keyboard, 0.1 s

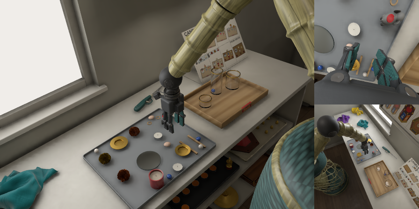R 5 793 890, 1 100 1, 76 -1 65, 49. Base. Camera 876, -5 61 79, 100 8 0

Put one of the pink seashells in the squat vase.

> a10 f8 s15
